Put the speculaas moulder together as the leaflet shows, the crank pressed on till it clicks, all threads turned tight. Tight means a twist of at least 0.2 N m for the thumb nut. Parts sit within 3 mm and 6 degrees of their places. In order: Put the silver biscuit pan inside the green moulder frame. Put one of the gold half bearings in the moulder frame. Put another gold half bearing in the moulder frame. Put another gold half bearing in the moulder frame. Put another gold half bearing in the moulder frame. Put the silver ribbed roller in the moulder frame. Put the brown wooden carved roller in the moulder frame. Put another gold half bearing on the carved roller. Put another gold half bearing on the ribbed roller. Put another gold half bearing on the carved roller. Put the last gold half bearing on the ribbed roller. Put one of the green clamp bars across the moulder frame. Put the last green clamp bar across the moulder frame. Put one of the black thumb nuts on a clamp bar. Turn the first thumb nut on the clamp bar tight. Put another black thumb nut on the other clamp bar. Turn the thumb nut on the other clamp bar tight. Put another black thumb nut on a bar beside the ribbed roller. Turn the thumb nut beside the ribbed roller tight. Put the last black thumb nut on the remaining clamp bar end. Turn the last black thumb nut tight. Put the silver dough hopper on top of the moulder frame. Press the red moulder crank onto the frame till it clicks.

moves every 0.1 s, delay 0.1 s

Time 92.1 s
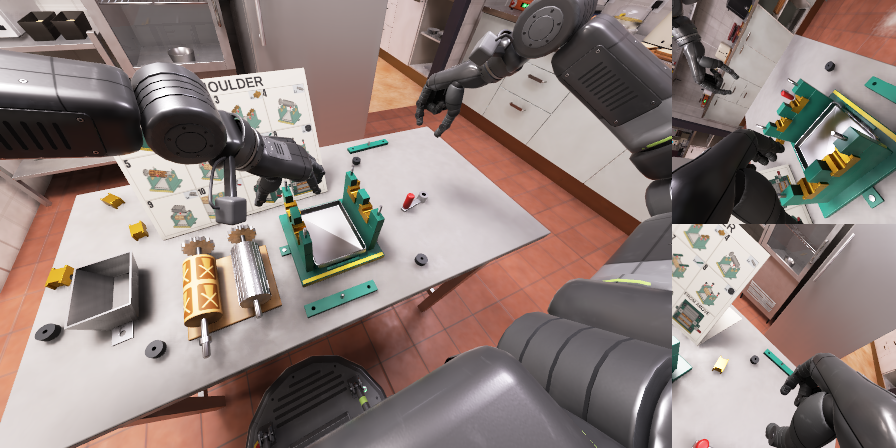C554 R554563369500600500445500583024t515520625i515573626m506544574r490540566l479540559e618541295 L481578325487595529408500460096t515512623i521398625m503401625r488401623l471405607e404509258

L499496498t500497501i500502500m500505500r500501499l501503501
L497487495499500500500t500491501i500508500m500512500r500510499
L491482489497500499500t500491501i500509500m500511500
L481486476493500497500r500504500
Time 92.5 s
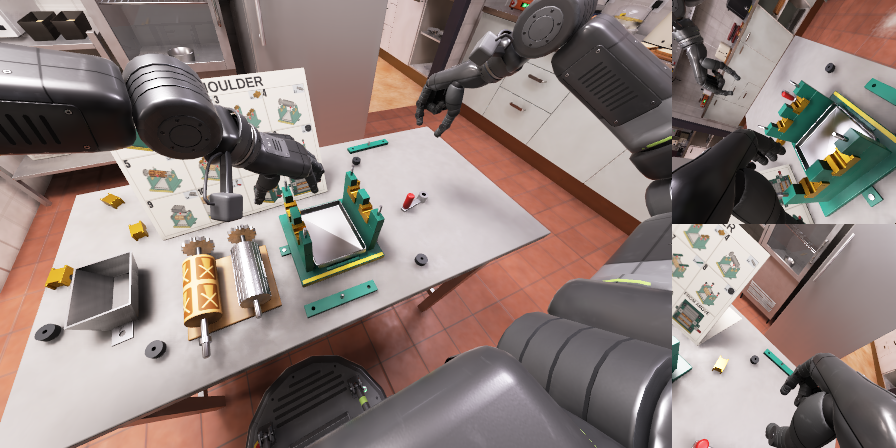C554 R554563369500600500445500583024t515520625i515573626m506544574r490540566l479540559e618541295 L480575324487595528408499460087t515506624i521404627m504405625r488404622l473408608e403509258

L471495465489500495500t500495500r500502500
L465501458486500494500t500495501m500502500r500501500e462517471
L465506458486500494500t500499500i500499500m500501500e465518470
L469516462487500494500t500497500i500501500e469523474
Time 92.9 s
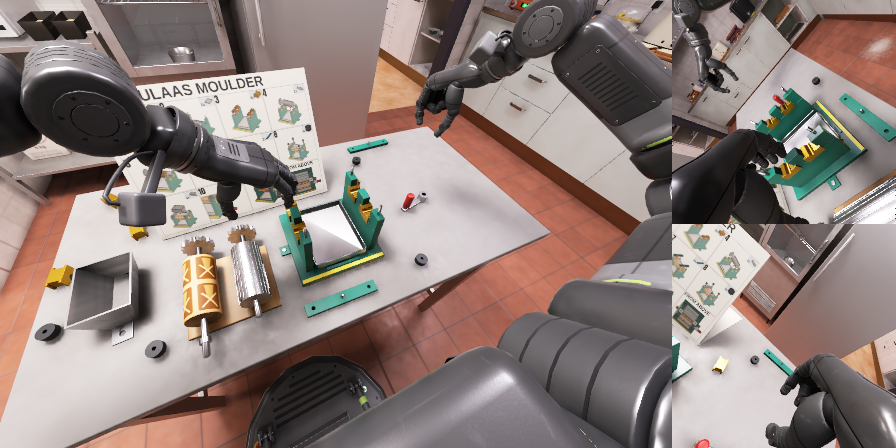C554 R554563369500600500445500583024t515520625i515573626m506544574r490540566l479540559e618540295 L469573310494599513408500460076t515499625i521408626m504408625r488407621l473409608e392513249

L476527468488500495500t500492500i500504500m500502500e475525481
L484537479t499500500i500500499m500499500e484524491
L492539489497501499500i500499500m500499500e491520499
L497534495e497514504
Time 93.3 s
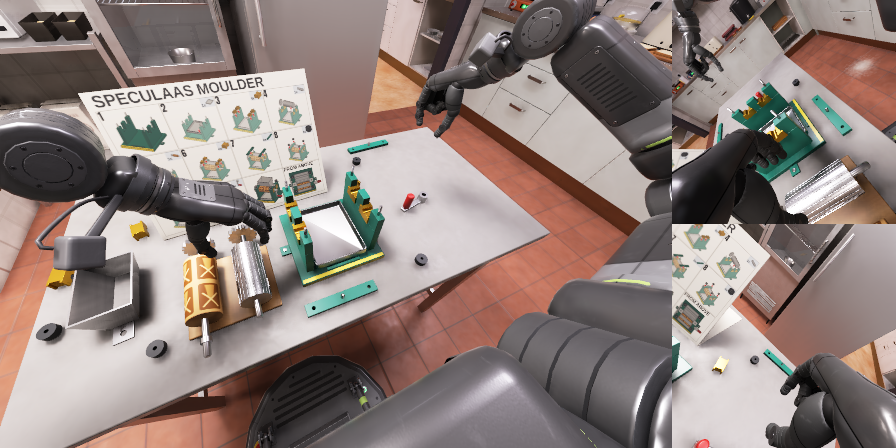C554 R554563369500600500445500583024t515520625i515573626m506544574r490540566l479540559e618540295 L461585299500600501408500460073t515496625i521409625m504409625r488407621l473409608e382522241

L499523498499500500500t500501500
L499512498
hold
hold
